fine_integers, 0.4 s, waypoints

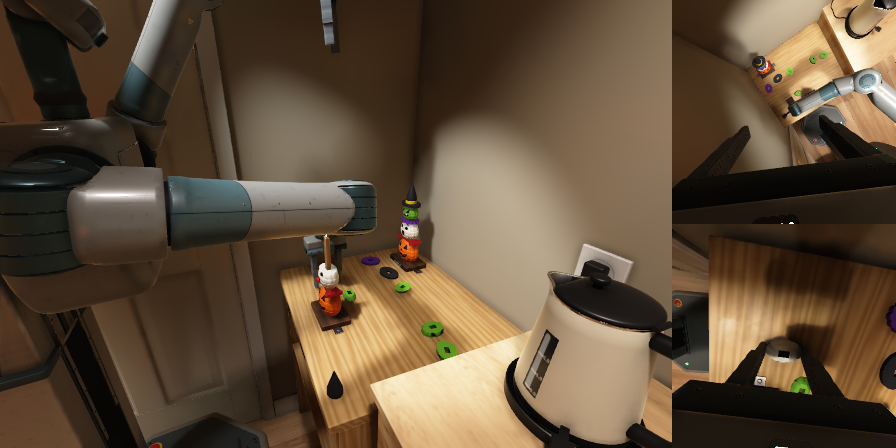R 552 152 19, 0 0 -100, 100 -6 0, 65. L 612 181 713, 6 -3 -100, -48 -88 0, 128. Base. Camera 253 -659 577, 36 85 -38, 92 -40 -3
55234,15193,1894,22873,21465,21,6497,61225,18144,71297,30249,-7709,1072,12800,0,0,0

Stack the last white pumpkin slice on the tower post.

55176,15059,4982,23399,21015,55,5891,61232,18153,71292,30258,-7712,1049,12800,-15,0,-2
